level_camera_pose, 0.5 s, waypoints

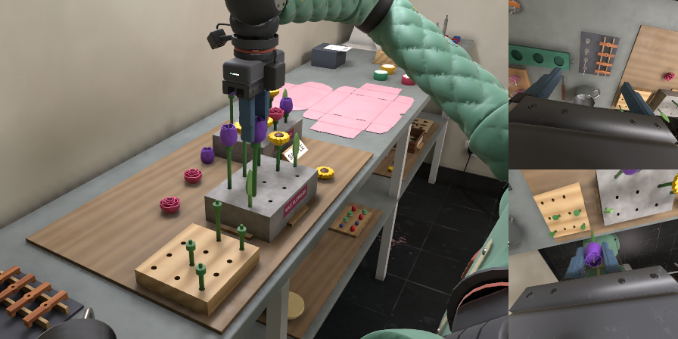R 2 307 713, 0 100 0, 51 0 86, 31. L -425 285 550, 0 100 0, 58 0 82, 110. Camera 565, 0 47 88, 100 0 0
R500577428500600500551500586031 L394571388500600500558500582110

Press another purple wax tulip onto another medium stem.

R506585469500600500551500586025 L394571387500600500558500582110
